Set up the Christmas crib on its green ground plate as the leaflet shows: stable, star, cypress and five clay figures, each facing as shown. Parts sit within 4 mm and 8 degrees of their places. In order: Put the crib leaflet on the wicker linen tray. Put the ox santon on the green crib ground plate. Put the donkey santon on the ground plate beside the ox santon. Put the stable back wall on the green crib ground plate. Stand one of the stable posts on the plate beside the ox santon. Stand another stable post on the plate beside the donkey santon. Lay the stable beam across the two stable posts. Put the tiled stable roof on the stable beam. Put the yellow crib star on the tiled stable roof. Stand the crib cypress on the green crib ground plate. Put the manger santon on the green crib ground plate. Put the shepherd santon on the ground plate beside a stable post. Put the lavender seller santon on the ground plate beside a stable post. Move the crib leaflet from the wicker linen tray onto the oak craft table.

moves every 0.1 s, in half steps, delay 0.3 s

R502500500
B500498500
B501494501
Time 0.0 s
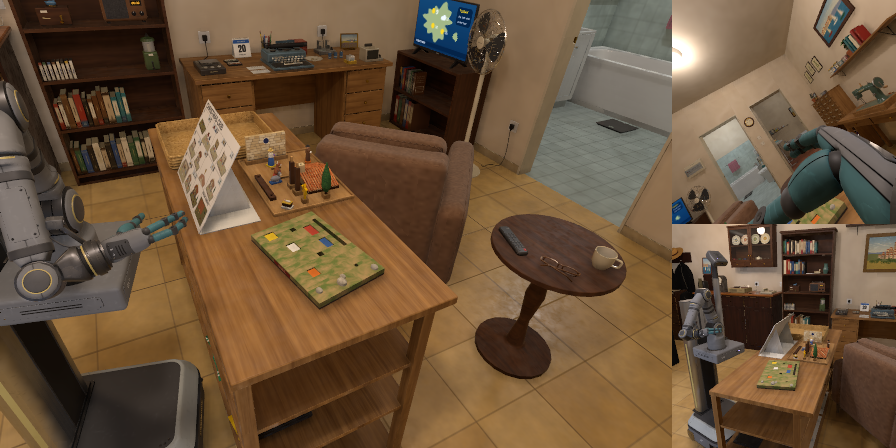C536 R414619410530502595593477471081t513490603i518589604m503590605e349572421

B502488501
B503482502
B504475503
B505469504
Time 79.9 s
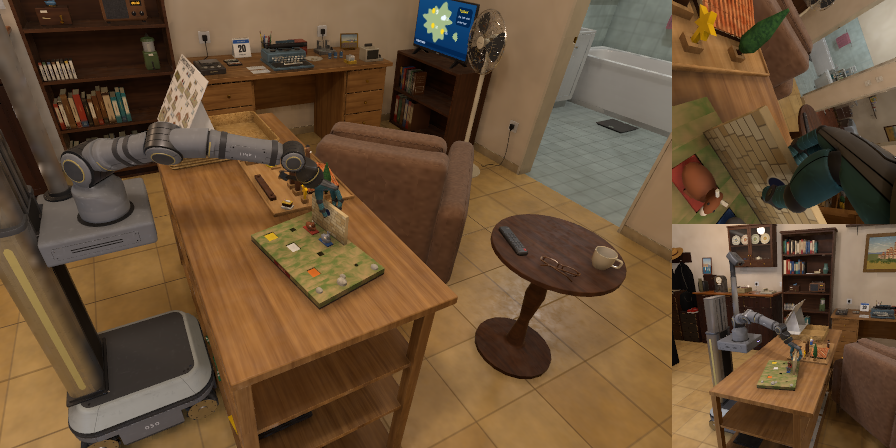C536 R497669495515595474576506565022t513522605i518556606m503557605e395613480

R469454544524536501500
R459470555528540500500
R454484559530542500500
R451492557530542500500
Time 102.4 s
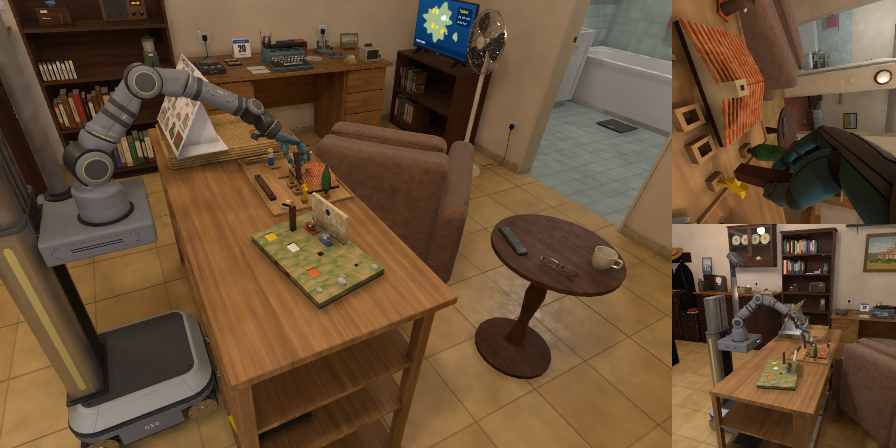C536 R471657548530582451587497549013t513525605i518550606m504550605e370588524

R524438374495494488500
R528456368495494486500
R528474362495496486500
R528496362495496486500
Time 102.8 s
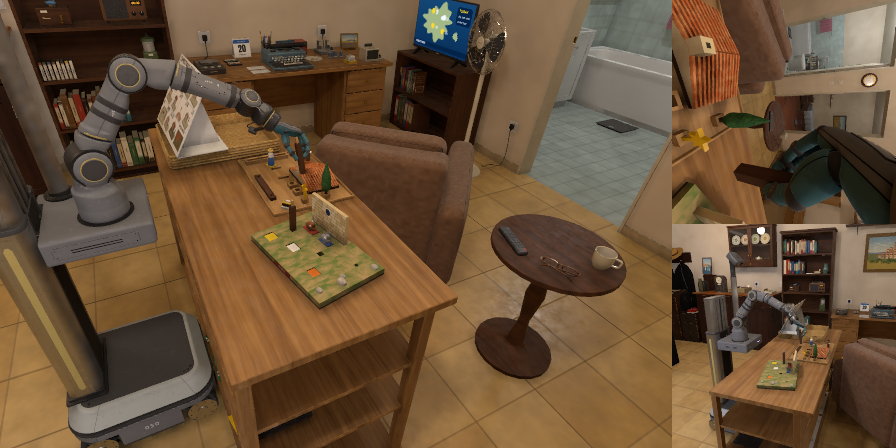C536 R474643531537579450585493552013t513525605i518550606m504550605e365581515

R528518362495496486500
R528540366495494486500
R526558372495494488500
R523570378495494488500
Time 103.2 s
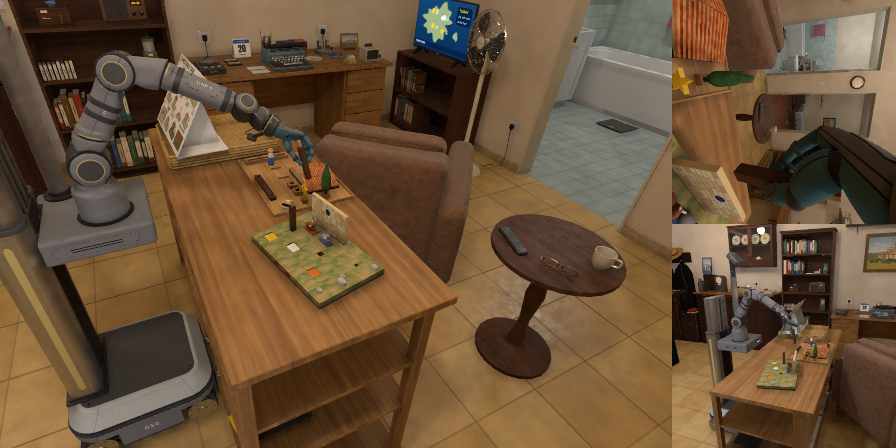C536 R479637510544574449583489555013t513525605i518550606m504550605e364578507

R521580384495494488500
R520586395495494486500
R518592405495496488500
R515590421497496490500
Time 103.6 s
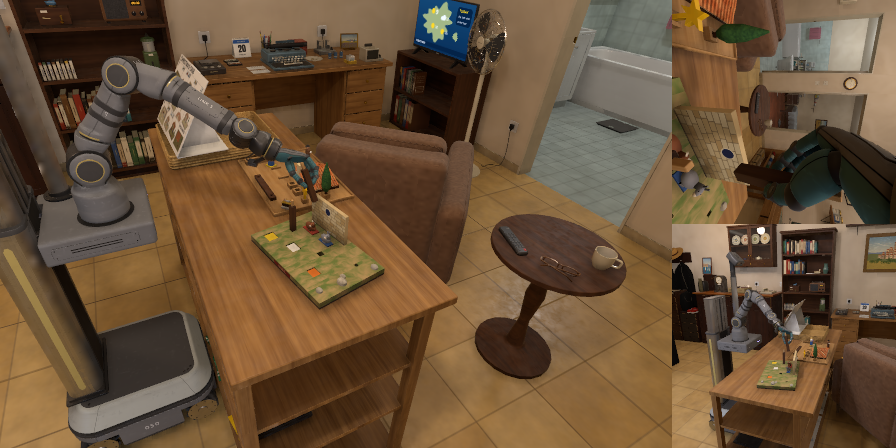C536 R483645490550570449580484557013t513525605i518550606m504550605e369581508

R512584441498498492500
R508570459498498494500
R503556476498498494500
R501536488
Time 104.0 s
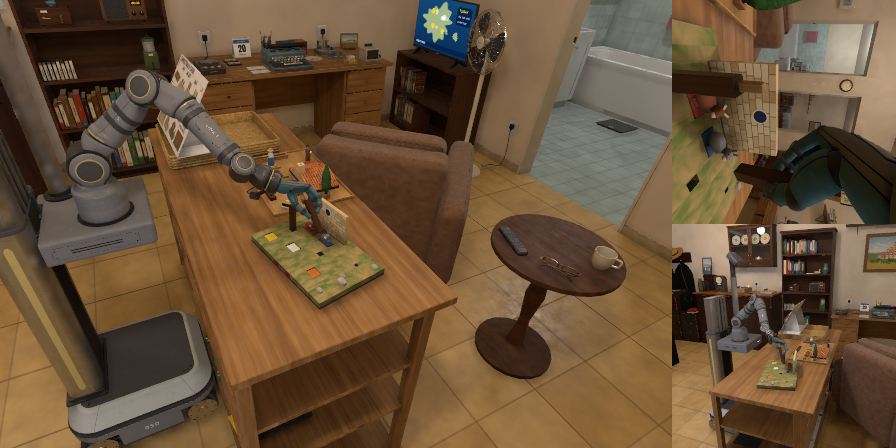C536 R486659474556566449578481560013t513525605i518550606m504550605e381591511

hold
hold
hold
hold
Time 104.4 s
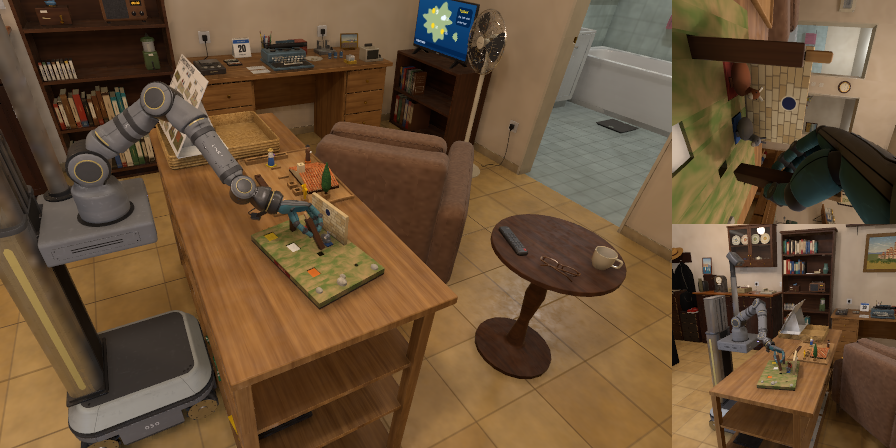C536 R487669469558563449576479561013t513525605i518550606m504550605e387598511

R500500502504502504500
R500502502508502505500
R500506502
R500512500t501506498m500499500
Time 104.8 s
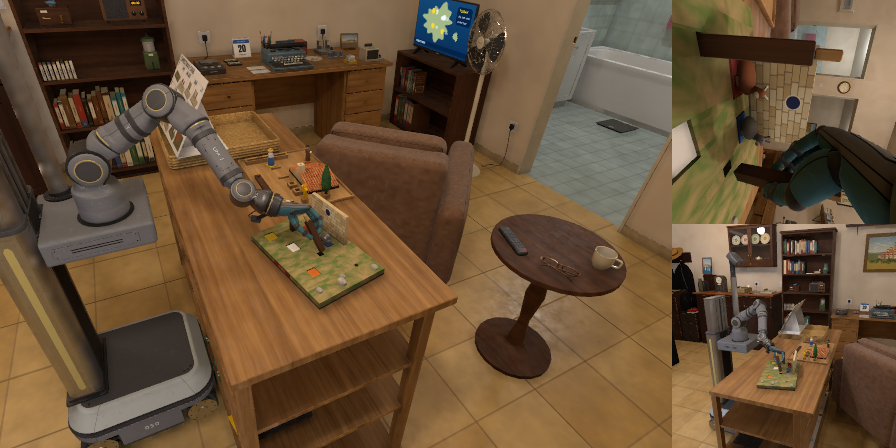C536 R487670469558563449576479561013t513525605i518550606m504550605e387599511

R500516500
R500516500
hold
hold
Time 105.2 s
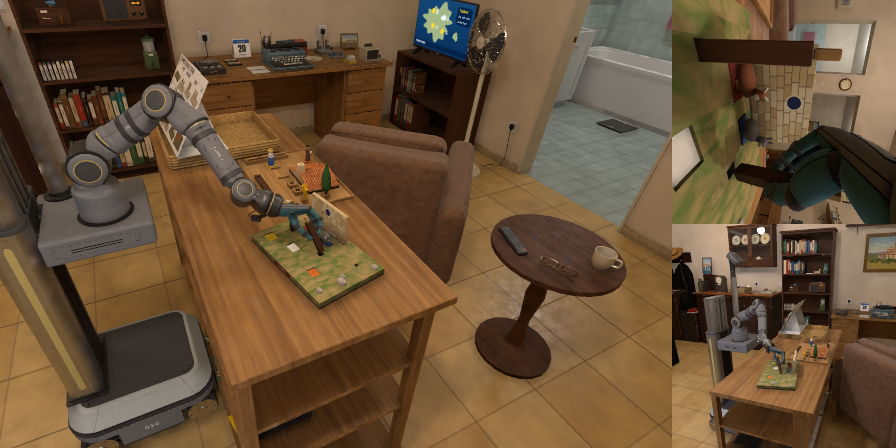C536 R487671469557566451577479560013t513525605i518550606m504550605e387598510

R494502500
R492504502500500502500
R498502502503500514500
R508502502504500528500e498486468
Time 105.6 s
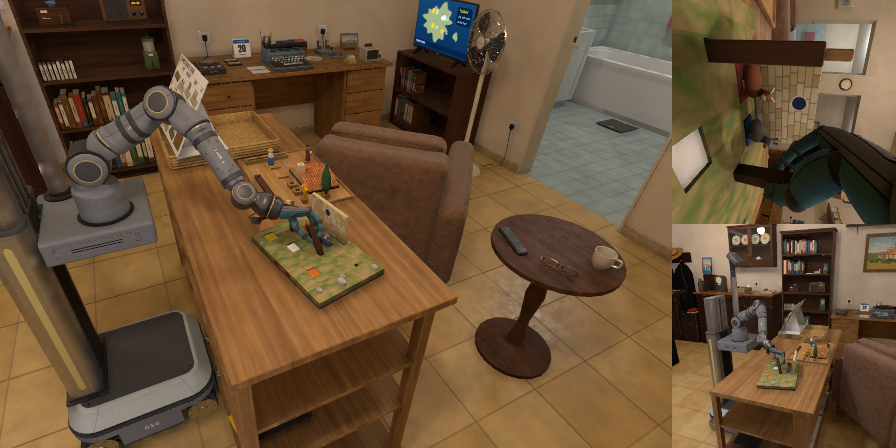C536 R487673469557566451577479560013t513525604i518550606m504551606e388600510

R520498499504500538500e501486448
R526494496505500542500e507496447
R530492492505500542500e517514459
R529496488502502540500e527534480
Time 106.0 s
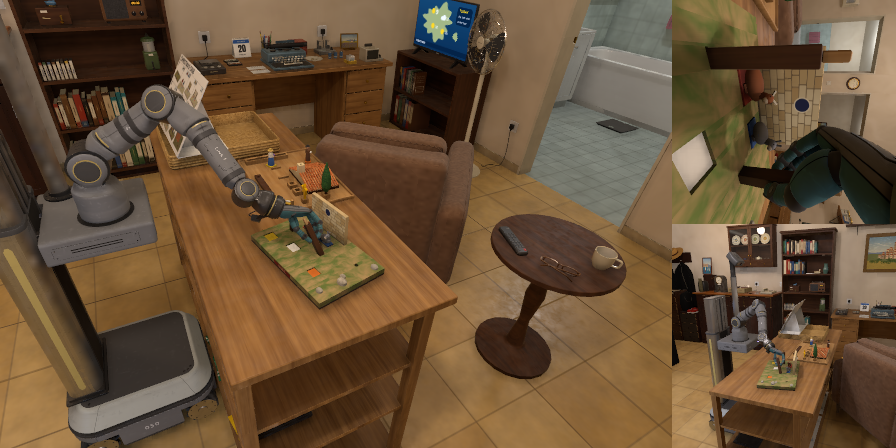C536 R487674470551572452578484560013t513525604i518550606m503551606e388598508

R519502491502502532500
R510510493
R504514496
R502516498
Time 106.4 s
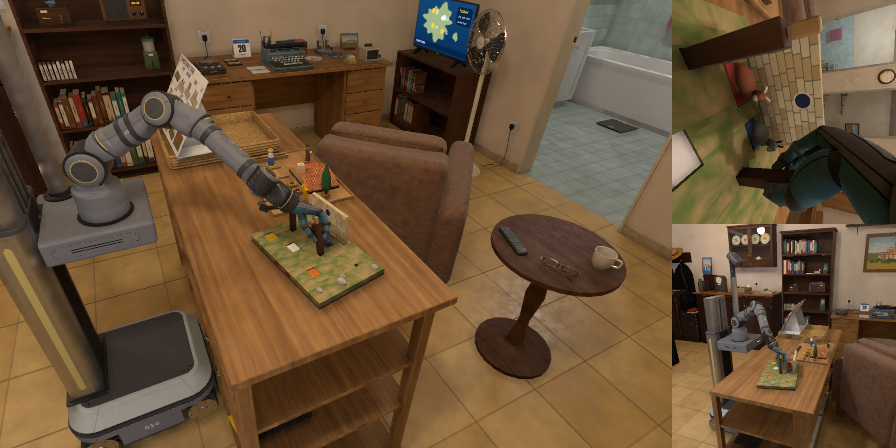C536 R491673469534582455580500560013t513525604i518550606m503551606e390600502

hold
R500508500
hold
hold
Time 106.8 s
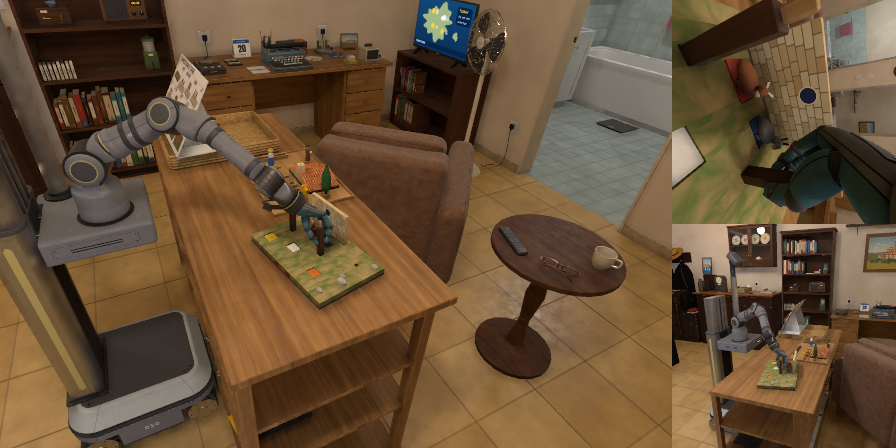C536 R492675469528584455580505560013t513525604i518550606m503551606e392604501

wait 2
Rt500503500i500498500
Rt501500500i500500501m500499500
Rt500499500i500501500m500501500
Rt500498500i500502499m500502500
Rt500498500i500502499m500503500
Rt500497500i500503500m500504500
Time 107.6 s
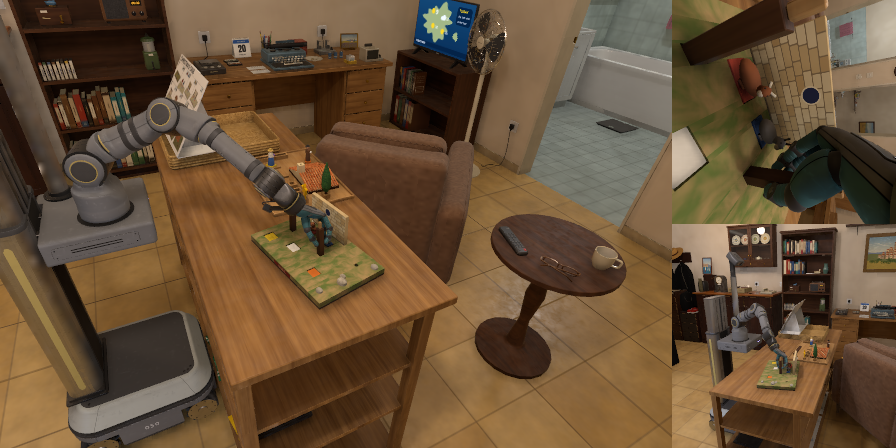C536 R491676469529584455580505560014t513525605i518551606m503551606e392604501

Rt500496500i500507500m500507500
Rt500498500
Rm500503500
Ri500501500m500501499
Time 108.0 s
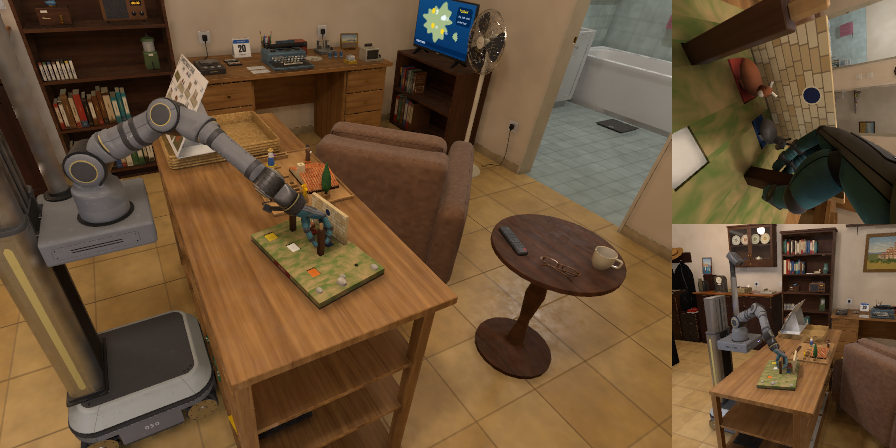C536 R491676469528584455580505560019t513522605i518553606m503554606e392604501

hold
hold
hold
hold
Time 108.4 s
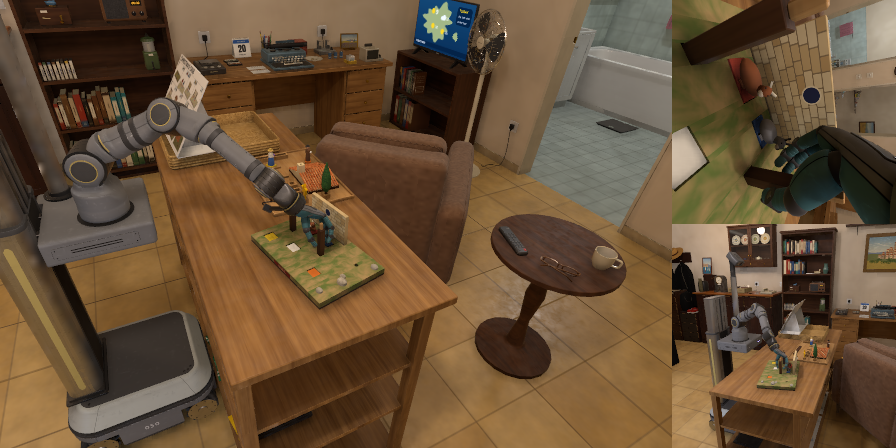C536 R491676469528584455580505560026t513520605i518559605m503559606e392604501

hold
R494486506
R489468517
R480446531
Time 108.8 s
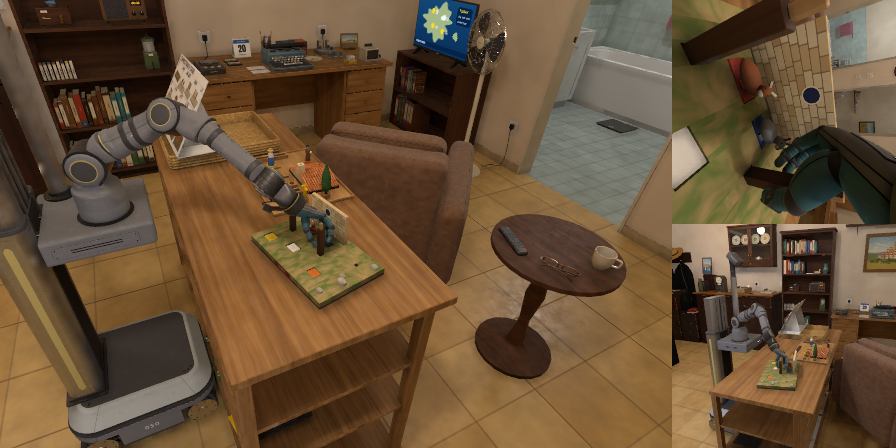C536 R491676469528584455580505560026t513520605i518559606m503559605e392604501

R473428546t500498500i500502500m500501500
R462418566
R453414583
R446420598508502502500
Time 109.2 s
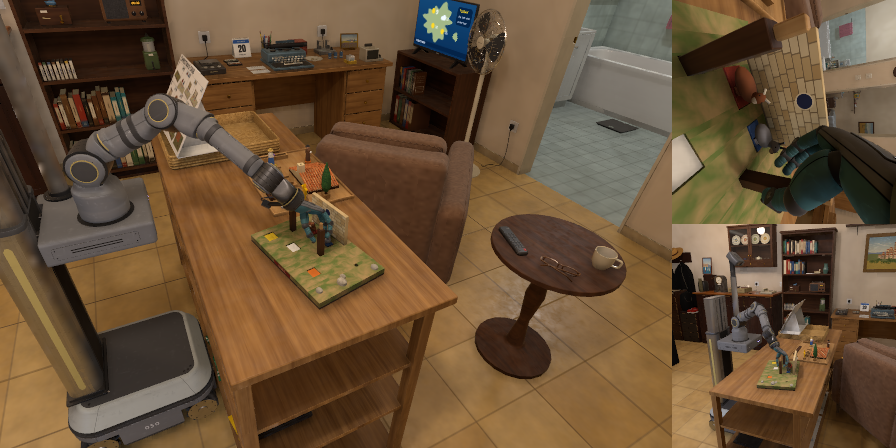C536 R490672471529584455580505560026t513520605i518559606m503559605e390601503

R440432606514506505500
R437446614520508507500
R433460618525508510500
R431470622527508510500
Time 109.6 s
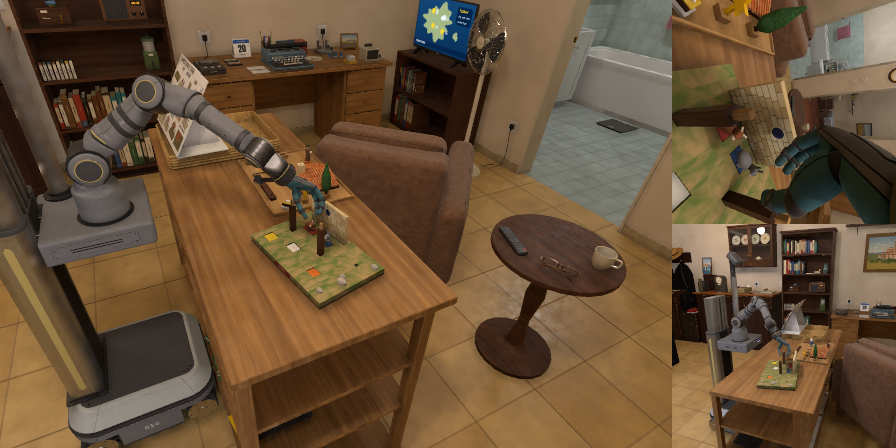C536 R484660483529585455580504560029t512518605i518560606m503560605e381591511

R431480622529510512500
R431486622529510514500e439476522
R431494622529510516500
R433498622529510516500
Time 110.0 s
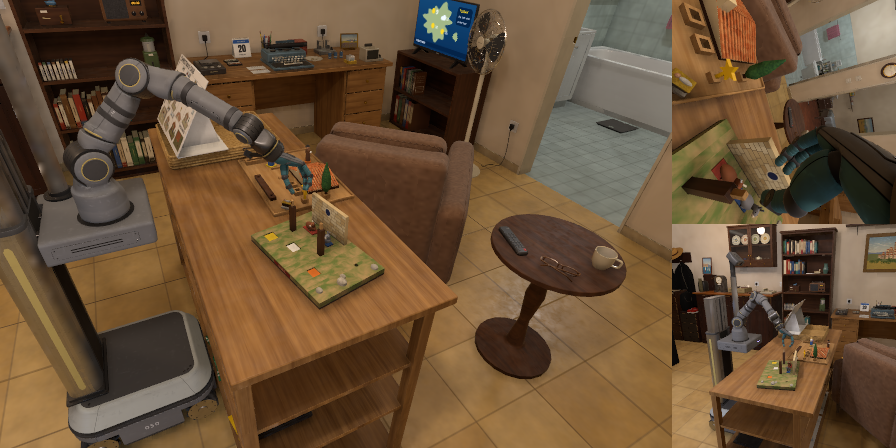C536 R473652501524590465582500557029t512518605i518561606m503560605e370584518

R434504624529510516500
R434512624527508516500
R433518622527508516500
R433528620525508516500
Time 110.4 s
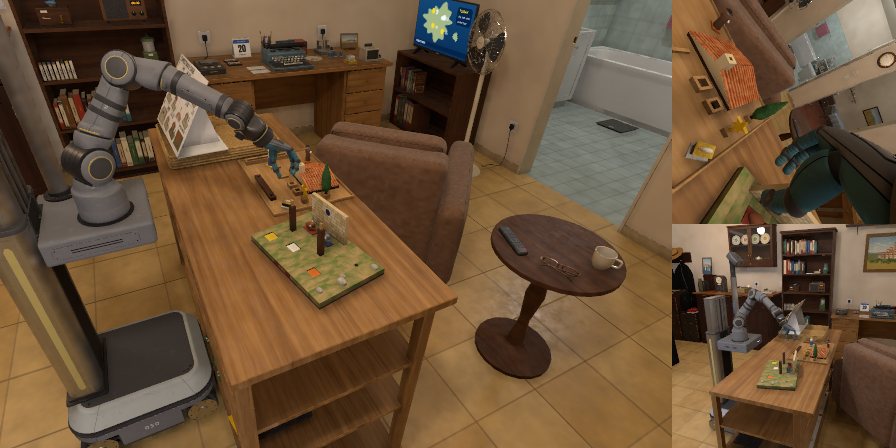C536 R462651521516596479585498552029t512518605i518561606m503560605e360581522

R435538618521508517500
R441554610515506513500
R446568600511504509500
R457578577
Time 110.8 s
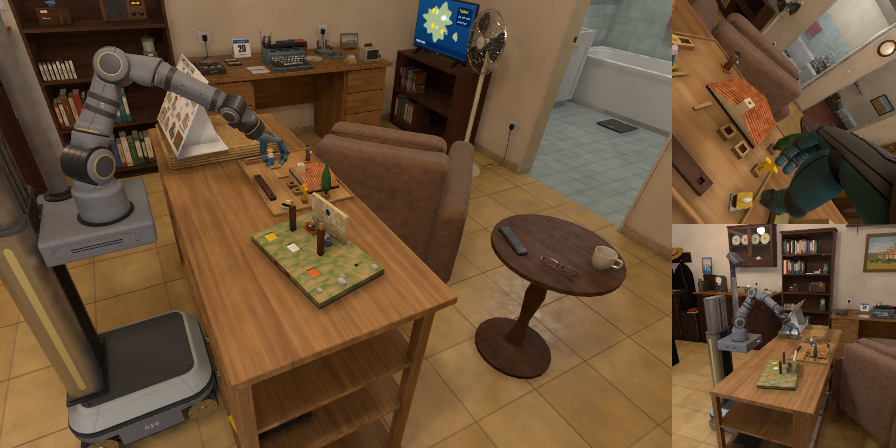C536 R452653541507599492588498547029t512518605i518561606m503560605e354580526

R469578556e509516521
R482570531e517514513
R491558517e520510507
R496538506
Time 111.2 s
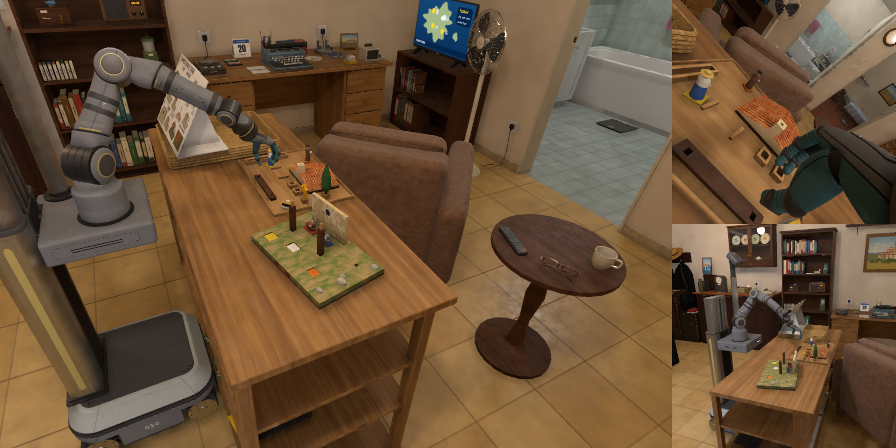C536 R443663558501600499589500545029t512518605i518561606m503560605e350583531

hold
hold
hold
hold
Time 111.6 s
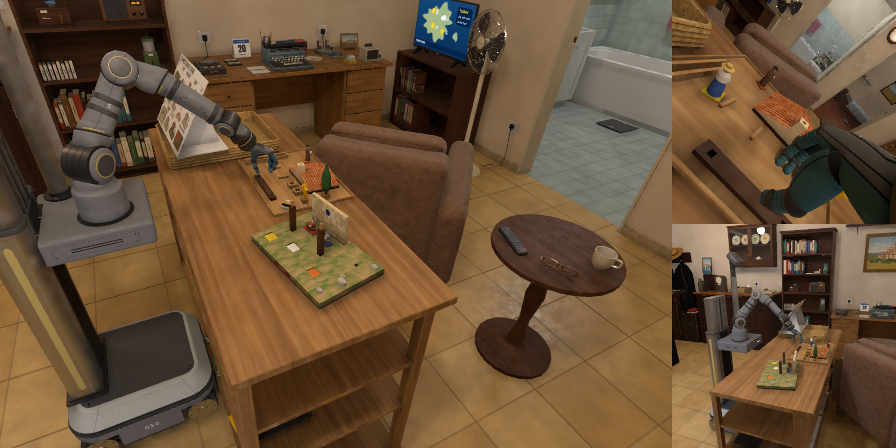C536 R440673562500600500590500545029t512518605i518561606m503560605e353585533

R500510500
R502524500
R502538500
R502546498
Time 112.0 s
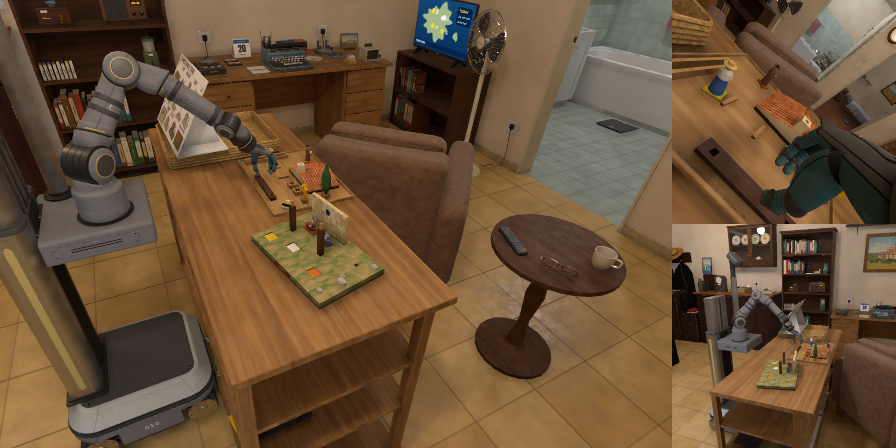C536 R440674562500600500589500545029t512518605i518561606m503560605e354585533

R502548500
R500546500
R500538498
R500530498
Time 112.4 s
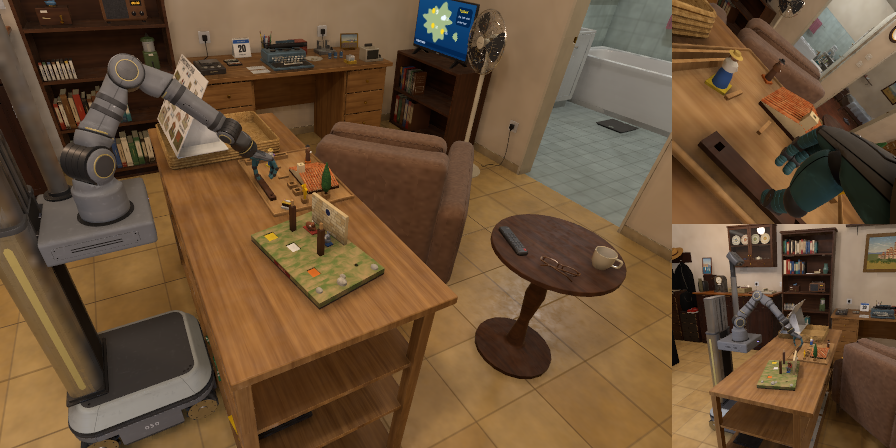C536 R440680563500600500589500545029t512518605i518561606m503560605e356586533

R500522498
R502514498
R502508500
hold
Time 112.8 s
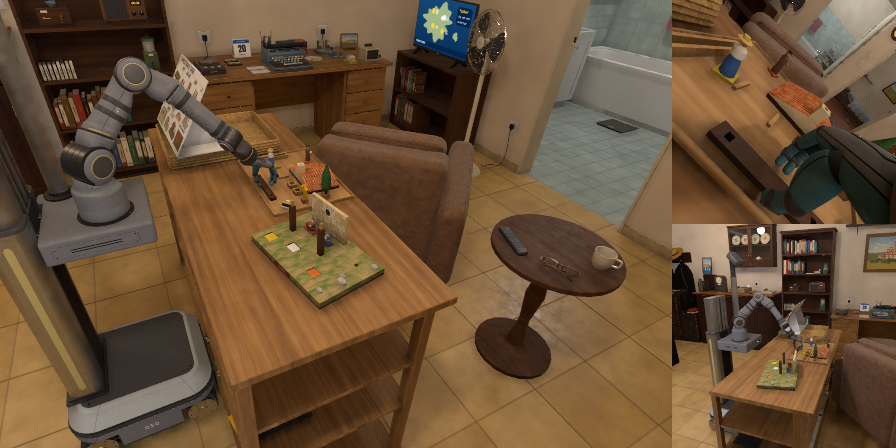C536 R440686563500600500589500545029t512518605i518561606m503560605e360588533

hold
Rt500503500i500496500m500498500
Rt500506500i500494500m500496500
Ri500494500m500496500
Rt500505500i500494500m500496500
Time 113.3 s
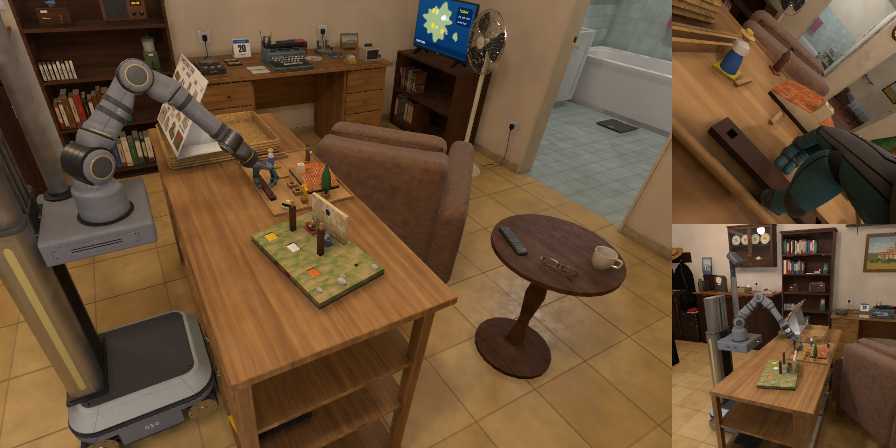C536 R440687563500600500589500545029t512518605i518561606m503560605e362589533

Rt500499500i500498500m500496500
Rm500495500
Rt500504499i500496499m500501500
Rt501509498i500495498m500501499
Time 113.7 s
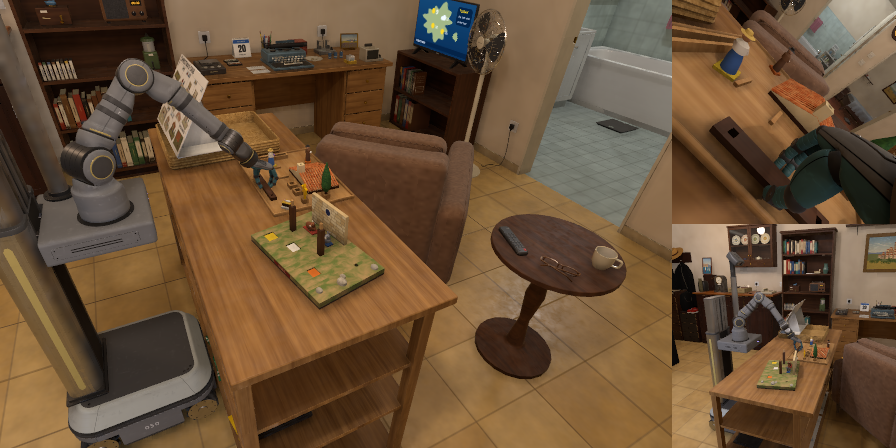C536 R440687563500600500589500545020t512523605i518555606m503556605e362589533

hold
Ri499495499m500499500
Rt501506499m500498500
hold
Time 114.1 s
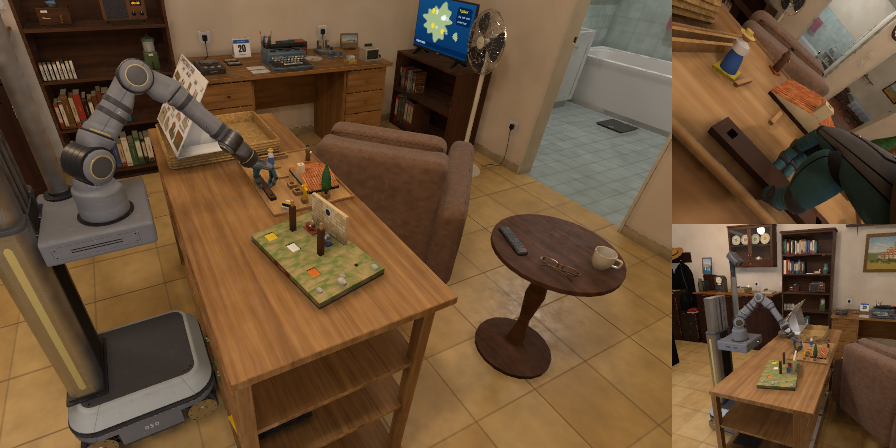C536 R440687563500600500589500545019t512523605i518553606m503555605e362589533

hold
hold
R500488498
R502474496
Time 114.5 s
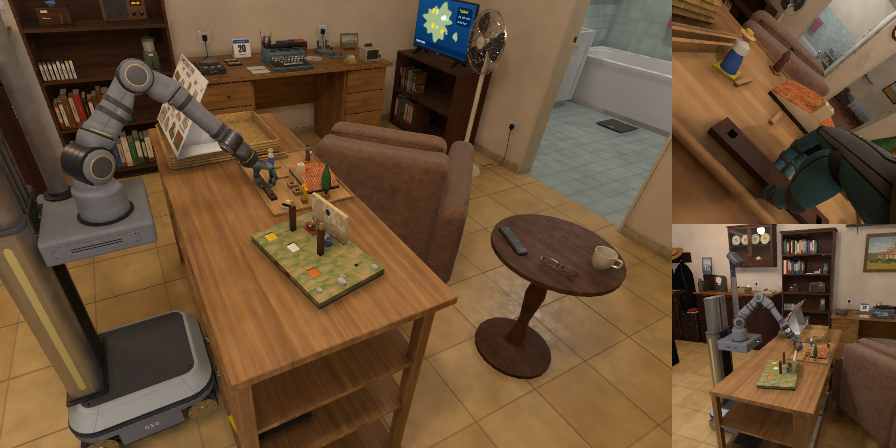C536 R440687563500600500589500545019t512523605i518554606m503555605e362589533

R503454490502498500500
R509438481502498498500
R518420463504496496500
R527408444504496494500
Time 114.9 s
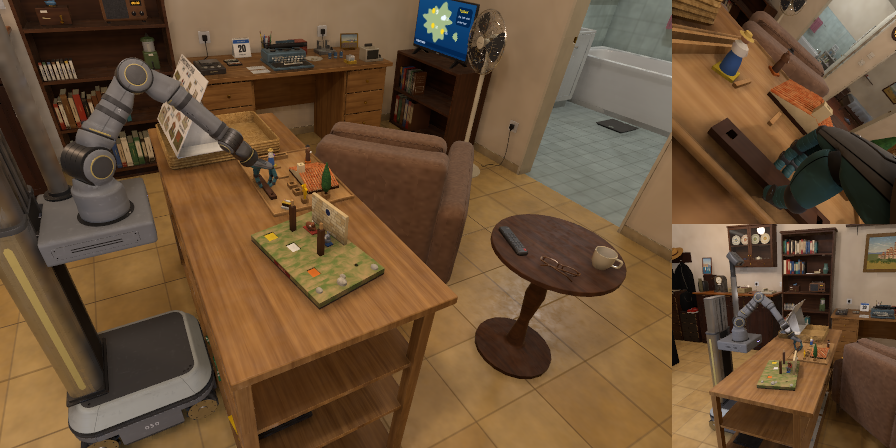C536 R440686563500600500589500545019t512523605i518554606m503555605e361588533

R535402424504494494500
R543402411503494492500
R548408399505494492500
R553416392505494492500
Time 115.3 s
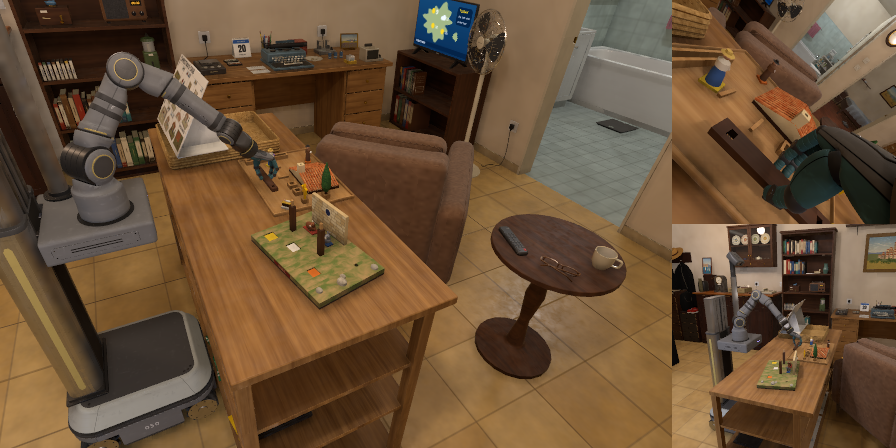C536 R443675558502600501589497546019t512523605i518554606m503555605e357584529

R557426384505492490500
R559438378505492490500
R560452374507492490500
R562462370507492490500
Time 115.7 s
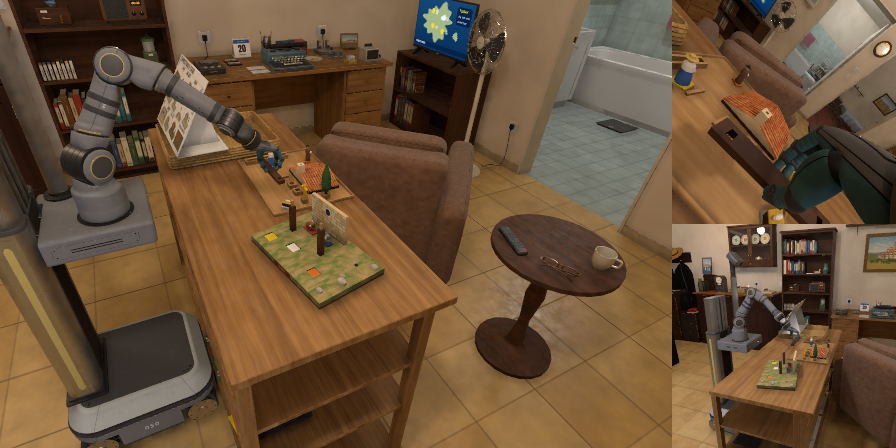C536 R450660544507600504587492549019t512523605i518554606m503555605e357578520

R564472368507492490500
R564480368507494490500
R564484368507494490500
R564488366507494490500
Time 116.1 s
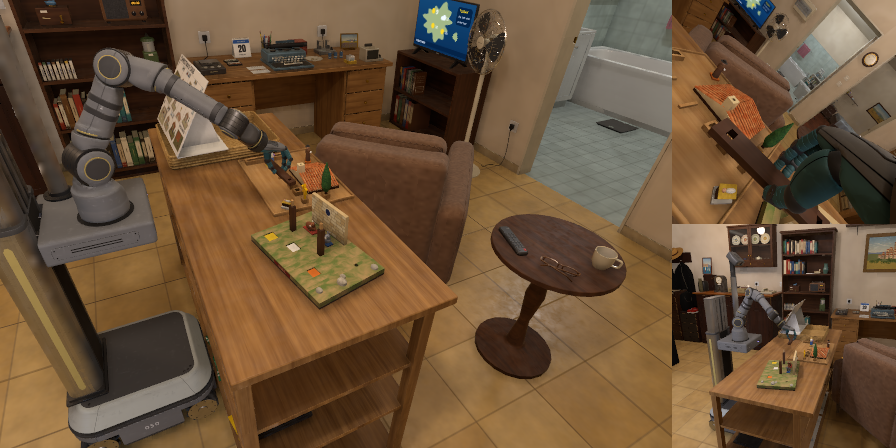C536 R459651524512599508584486553019t512523605i518554606m503555605e362578513

R562492368505494492500
R560498374505494492500
R553510389505494492500
R542522409
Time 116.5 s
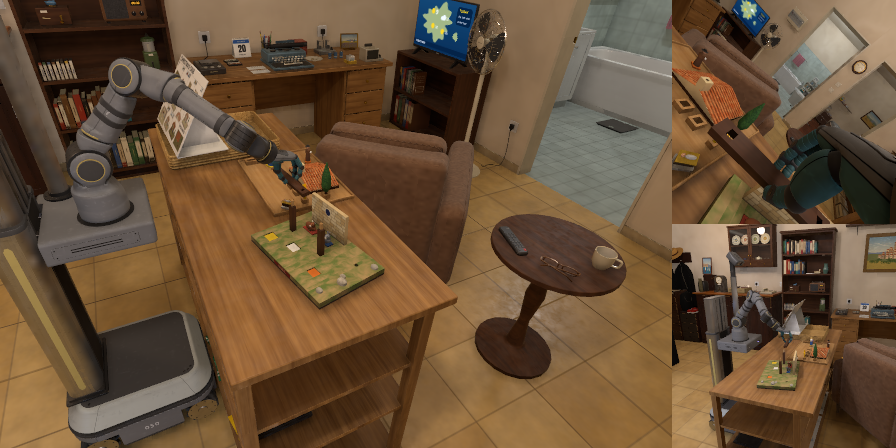C536 R469648504517598512581479555019t512523605i518554606m503555605e373583508

R528534436
R518536461502498496500
R509528481
hold
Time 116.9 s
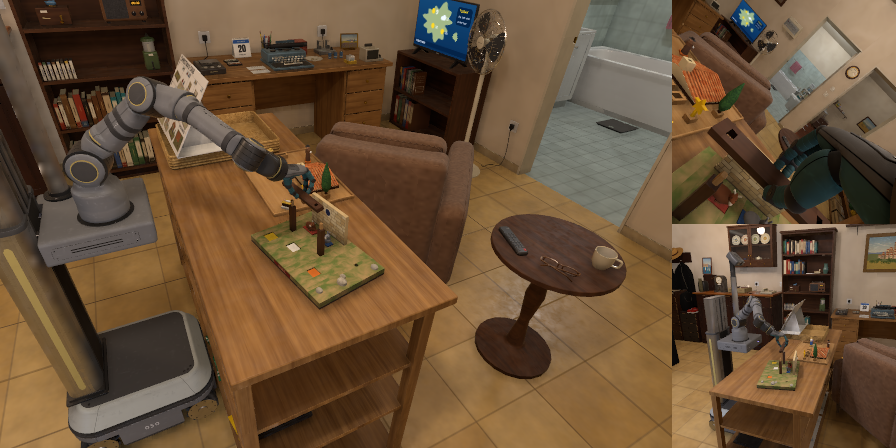C536 R478649486520597516578475557019t512523605i518554606m503555605e385592499

hold
hold
hold
R498504500
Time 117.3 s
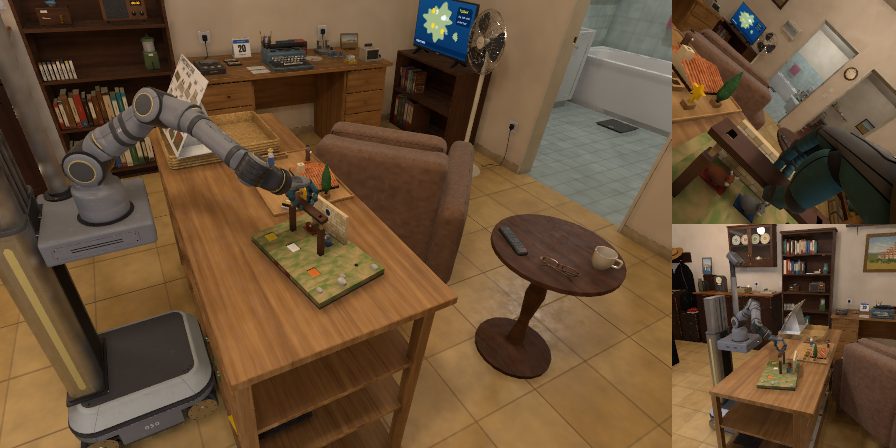C536 R480654481521596517577473558019t512523605i518554606m503555605e388596495

R498510500502498502500
R498512502
R498512500
hold
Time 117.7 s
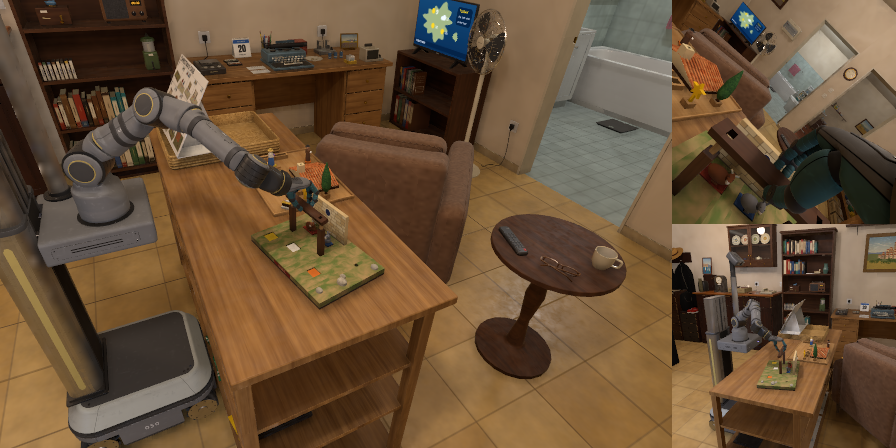C536 R480655481521596517577473558019t512523605i518554606m503555605e388596495

R500504502
R504502504
R506500506
R506502506498500502500
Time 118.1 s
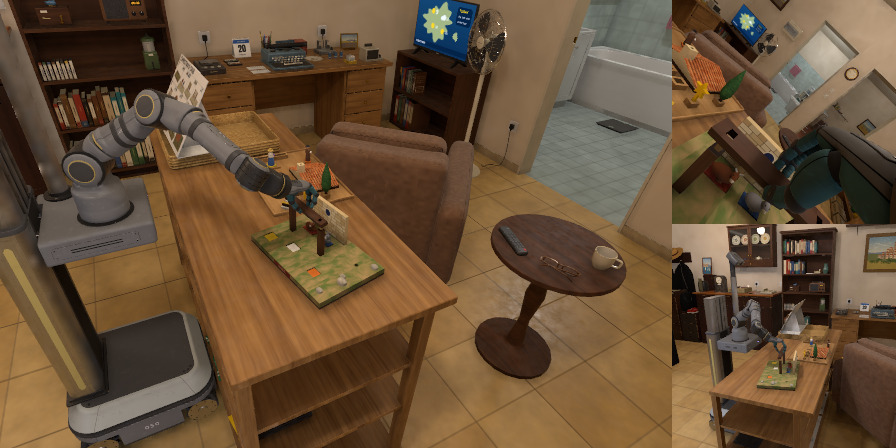C536 R480656481521596518577473558019t512523605i518554606m503555605e389597495

R504504504494500506500
R502506502487500515500
R502504502481500523500
R502502502483500521500
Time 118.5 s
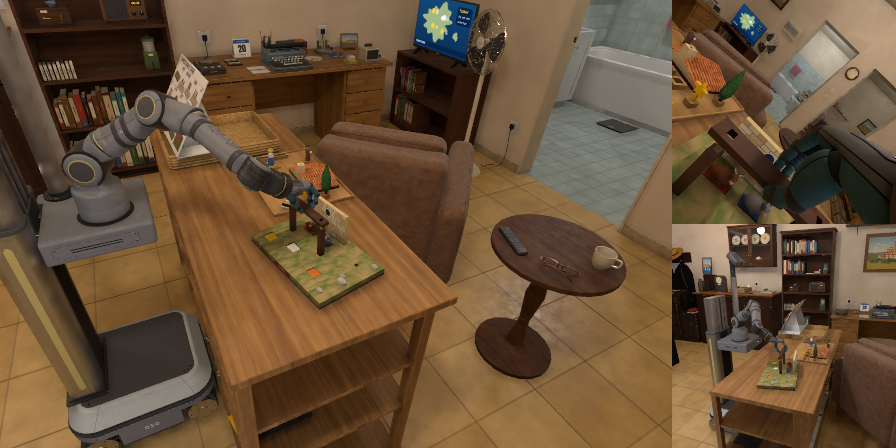C536 R481657481520596517577473558019t512523605i518554606m503555605e389598495

hold
hold
hold
hold
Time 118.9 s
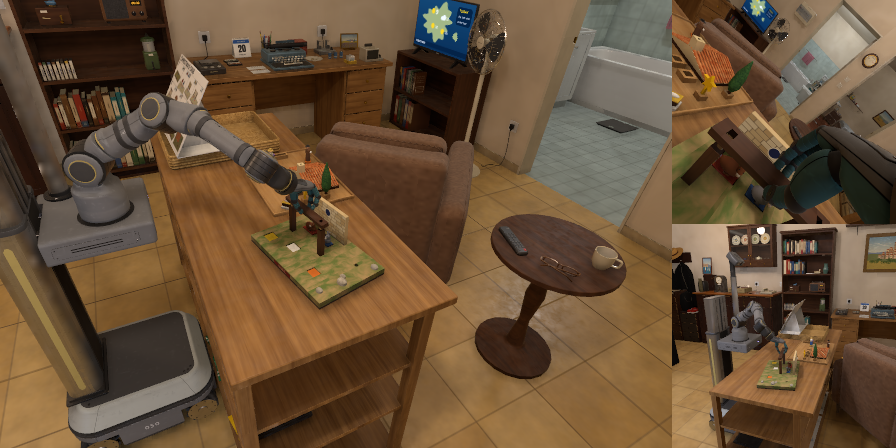C536 R481658481510599509579486560019t512523605i518554606m503555605e390600497

hold
R502502502493500508500
R504506504487500515500
R504512504487500515500
R504516502
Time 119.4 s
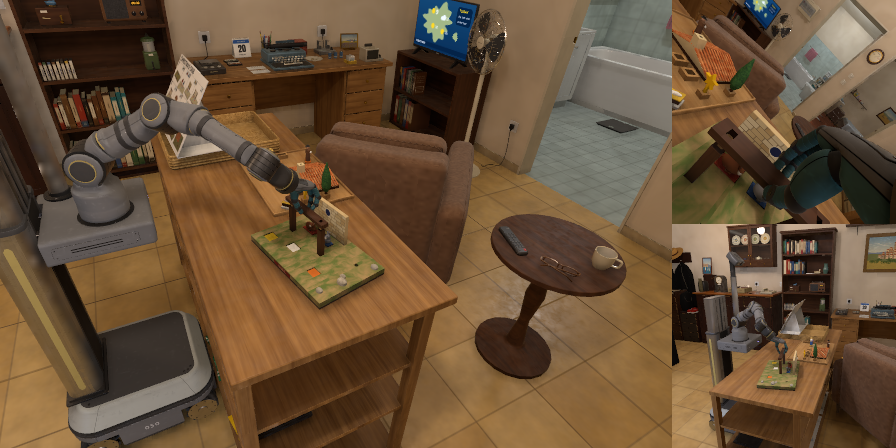C536 R481658481508599508579489560019t512523605i518554606m503555605e391600497

R502518500
R500516500498500502500
R500510500
hold
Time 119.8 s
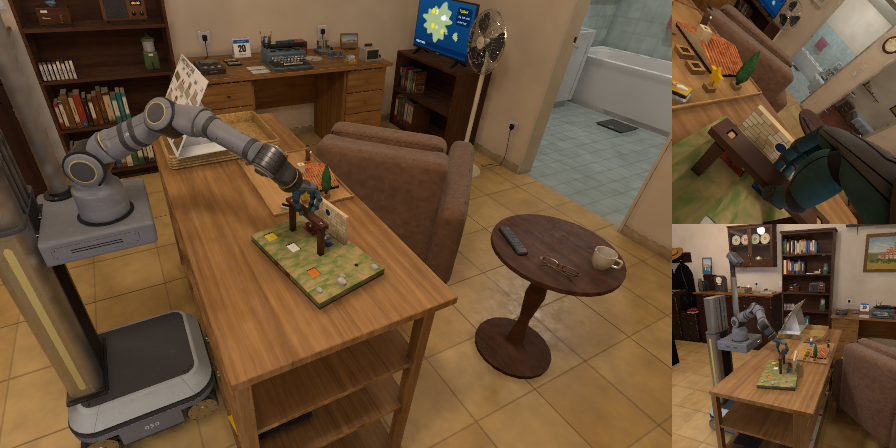C536 R481660482501600502580498560019t512523605i518554606m503555605e392603498

Rt500506499
hold
hold
Rt500503499i500497499m500499500
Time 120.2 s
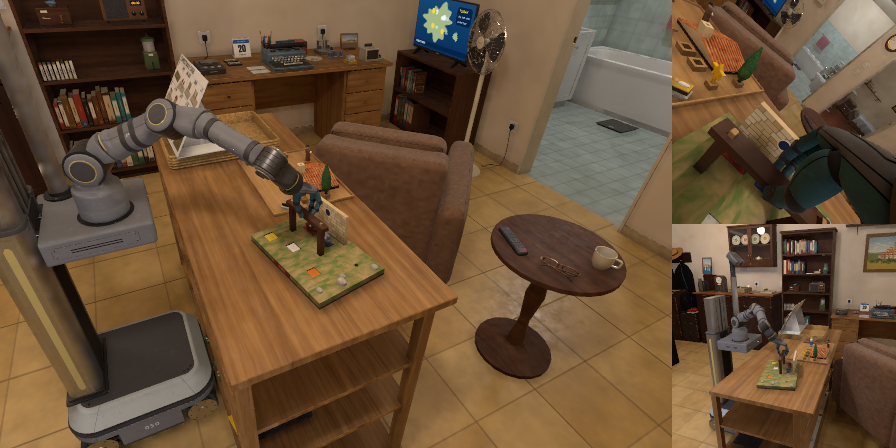C536 R481661482501600502580498560019t512523605i518554606m503555605e393604498

Rt501500500i500501500m500499500
Rt500499500m500501500
Rt500499500i500502500m500502500
Rt500498500i500502500m500503500
Rt500497500i500503500m500504500
Rt500495500i500507500m500505500
hold
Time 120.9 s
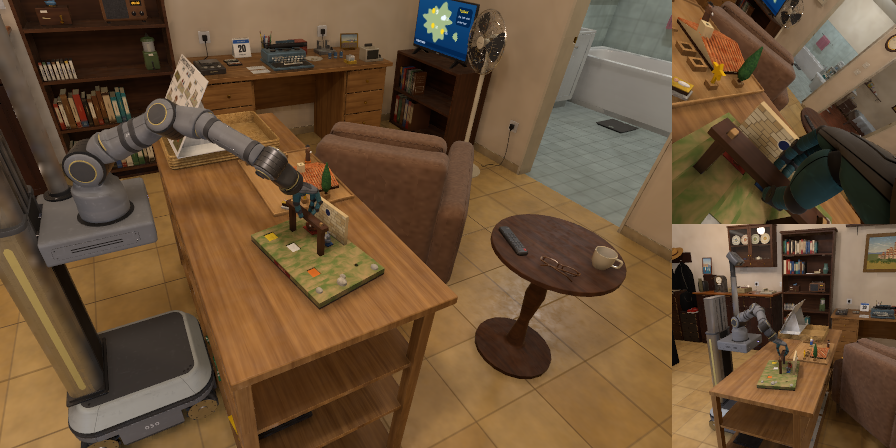C536 R481661482501600502580498560021t512521605i518555606m503556605e393604498

Rt501498500i500503500
hold
hold
hold
